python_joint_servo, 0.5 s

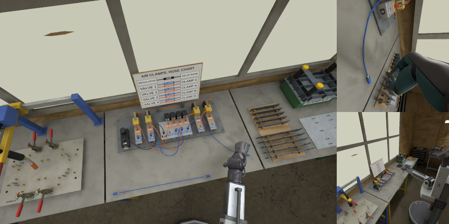R joints 25 88 123 -36 -41 -14, 681 -406 110, -12 -70 -70, 98 -17 0, 6, tips 15 30 122, 15 65 123, 6 36 86, -9 31 79, -18 32 71. Torso joints 633. Base. Camera 493 103 1165, 47 -7 -88, -19 -98 -2
arm.servo_j([0.440, 1.535, 0.123, -0.632, -0.722, -0.243])
arm.gripper.move(0.006)
arm.move_thumb(0.015, 0.030, 0.122)
arm.move_index(0.015, 0.065, 0.123)
arm.move_middle(0.006, 0.036, 0.086)
arm.move_ring(-0.009, 0.031, 0.079)
arm.move_little(-0.018, 0.032, 0.071)
torso.move(0.633)
base.move(0.000, 0.000, 0.000)

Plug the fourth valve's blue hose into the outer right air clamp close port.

arm.servo_j([0.448, 1.436, 0.144, -0.853, -0.740, 0.022])
arm.move_thumb(0.015, 0.030, 0.121)
arm.move_middle(0.006, 0.036, 0.087)
arm.move_ring(-0.009, 0.031, 0.078)
arm.move_little(-0.018, 0.033, 0.071)
